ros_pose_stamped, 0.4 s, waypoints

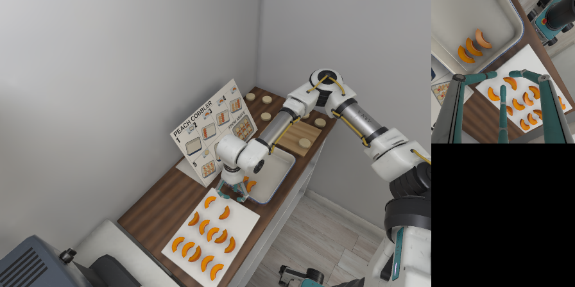R 526 -107 90, 0 0 -100, -23 97 0, 33, tips 0 -23 199, 20 11 199, -20 12 199. Base. Camera 301 315 989, 36 -53 -77, -87 -48 -7
pose: {position: {x: 0.5257, y: -0.1067, z: 0.0900}, orientation: {x: 0.116, y: -0.993, z: 0.001, w: 0.000}}
gripper: {position: 0.0331}
thumb: {thumb_x: 0.0000, thumb_y: -0.0228, thumb_z: 0.1990}
index: {index_x: 0.0199, index_y: 0.0110, index_z: 0.1990}
middle: {middle_x: -0.0201, middle_y: 0.0119, middle_z: 0.1993}
base: {forward: 0.0000, left: 0.0000, turn_left: 0.000}

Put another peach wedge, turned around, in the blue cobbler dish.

pose: {position: {x: 0.5344, y: -0.0541, z: 0.0771}, orientation: {x: -0.338, y: -0.941, z: 0.001, w: -0.001}}
gripper: {position: 0.0333}
thumb: {thumb_x: 0.0000, thumb_y: -0.0224, thumb_z: 0.1989}
index: {index_x: 0.0200, index_y: 0.0110, index_z: 0.1989}
middle: {middle_x: -0.0203, middle_y: 0.0119, middle_z: 0.1992}
base: {forward: 0.0000, left: 0.0001, turn_left: 0.000}
